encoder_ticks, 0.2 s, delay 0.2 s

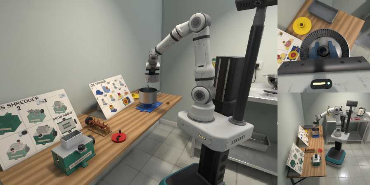R joints 72 4 121 129 -37 84, 115 -499 297, -30 -56 -77, -88 48 0, 24. Torso joints 485. Base. Camera 797 574 542, -43 -85 -31, -89 46 -2
2865,2098,3422,3515,1632,3003,24,485,0,0,2048

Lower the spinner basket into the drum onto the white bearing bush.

2797,2103,3437,3484,1613,3073,18,485,0,0,2048
